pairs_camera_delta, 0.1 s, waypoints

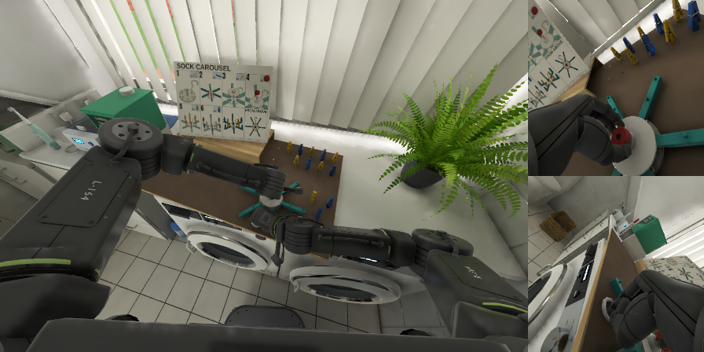R -17 160 600, -8 34 94, -83 -55 13, 0, tips 18 37 68, 14 40 105, 5 37 62, -9 34 56, -19 33 50. L 28 60 637, 1 65 76, 4 76 -65, 22, tips 13 -21 105, 20 -55 105, 5 -56 105, -8 -34 55, -18 -33 50. Base. Head 2 49. Camera 584, 0 -65 -76

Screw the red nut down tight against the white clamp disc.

R: position x=+0 y=-1 z=-1 thumb thumb_x=+0 thumb_y=+0 thumb_z=-1 index index_x=+0 index_y=+0 index_z=+0 middle middle_x=+0 middle_y=+0 middle_z=+0 ring ring_x=+0 ring_y=+0 ring_z=+0 little little_x=+0 little_y=+0 little_z=+0 | L: position x=-1 y=+0 z=+1 rotation rx=+0.0 ry=+0.0 rz=+0.0 grip=-16 thumb thumb_x=+1 thumb_y=-14 thumb_z=-4 index index_x=-1 index_y=+5 index_z=-2 middle middle_x=+0 middle_y=+8 middle_z=-3 ring ring_x=+0 ring_y=+0 ring_z=-3 little little_x=+0 little_y=+0 little_z=-2 | base forward=+0 left=+0 turn_left=+0.0 | head pan=-0.3 tilt=+0.0
